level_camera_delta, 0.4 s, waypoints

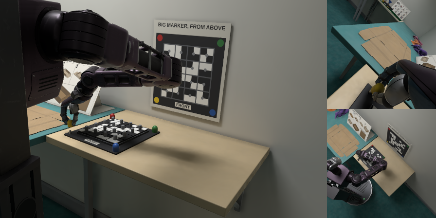R -317 353 956, 0 100 0, -89 1 46, 15, tips 13 25 104, 19 52 105, 6 54 105, -9 35 47, -18 35 43. Base. Camera 404, 2 28 96, 100 -6 0

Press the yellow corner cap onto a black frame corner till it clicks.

R497511503501500500486t500507498i499495499m500497499r501499501l500500500 B500500500
